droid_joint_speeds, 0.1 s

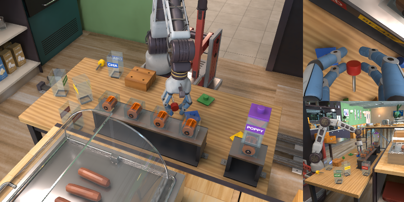R joints -38 17 100 -4 59 92, 748 320 74, 10 0 -100, 61 -79 6, 22, tips 18 -19 147, 18 19 147, -18 21 147, -18 -21 147. Torso joints 165. Base. Camera 1538 699 865, -65 -40 -65, -52 86 -1

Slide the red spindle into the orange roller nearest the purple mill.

[-0.04, 0.04, -0.10, 0.02, 0.15, -0.71, 0.83, 0.000, 0.000, 0.000, 0.000, 0.000, 0.000, 0.000, -0.012, -0.001, 0.000, 0.000, 0.000, 0.000, 0.000, 0.000, 0.00]
